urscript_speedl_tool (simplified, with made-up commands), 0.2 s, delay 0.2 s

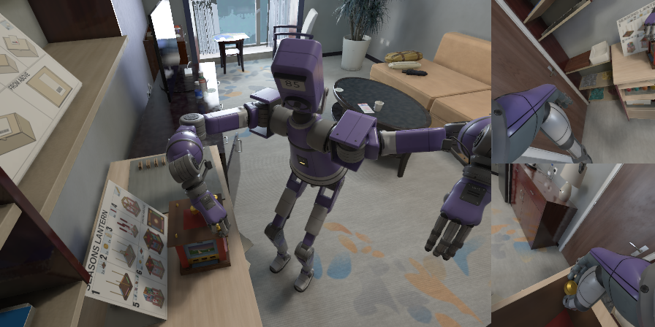R -117 683 519, -2 100 3, 70 4 -71, 31, tips 15 24 124, 24 70 125, 7 70 125, -10 40 65. L 426 525 371, 0 100 0, 66 0 75, 96, tips 15 12 123, 21 -106 124, 4 -106 125, -13 -107 122. Base. Camera 893, -3 63 77, 100 4 0

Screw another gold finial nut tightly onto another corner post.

right: speedl(in_tool([0.000, 0.000, 0.000, 0.00, 0.00, 0.00]), a=5)
right: rq_move(197)
right: set_thumb([0.000, 0.019, 0.000])
right: set_index([-0.001, -0.021, 0.000])
right: set_middle([0.000, -0.020, 0.000])
right: set_ring([0.000, 0.000, 0.000])
left: speedl(in_tool([0.000, 0.000, 0.000, 0.00, 0.00, 0.00]), a=5)
left: rq_move(0)
left: set_thumb([0.000, 0.000, 0.000])
left: set_index([0.000, 0.000, 0.000])
left: set_middle([0.000, 0.000, 0.000])
left: set_ring([0.000, 0.000, 0.000])
set_base([0.000, 0.000, 0.00])
